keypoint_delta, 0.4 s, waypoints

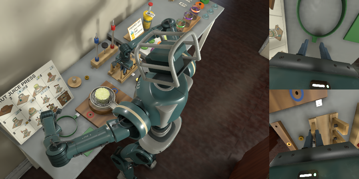R 64 1291 1033, 0 100 2, -80 -1 60, 11. L -319 1346 581, -1 100 1, 80 1 -60, 39. Base. Camera 1395, 9 82 56, 99 -11 0

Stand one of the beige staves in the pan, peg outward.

R497442494497500501505500497 L500500500 B500500500
